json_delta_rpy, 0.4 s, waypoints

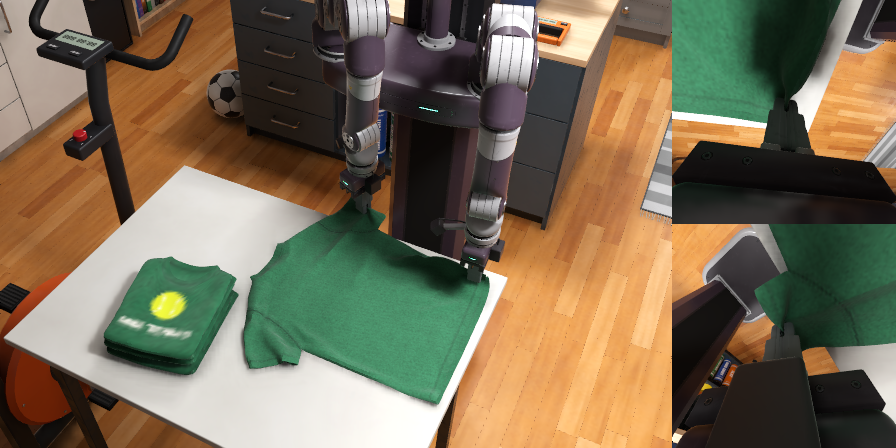R 270 -25 841, -10 -1 -100, 92 -38 -9, 3. L 356 278 840, -10 -1 -100, -99 -3 10, 3. Base. Camera 1405 513 1984, -64 -34 -69, -46 89 -1

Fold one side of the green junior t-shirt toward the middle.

{"right": {"position": {"x": 2.6, "y": 0.3, "z": 11.1}, "rotation": {"roll": 0.5, "pitch": -2.5, "yaw": 2.0}, "grip": 0.00}, "left": {"position": {"x": 1.9, "y": -0.1, "z": 7.0}, "rotation": {"roll": 0.4, "pitch": -0.5, "yaw": 0.0}, "grip": 0.00}, "base": {"forward": 0.0, "left": -0.1, "turn_left": 0.0}}
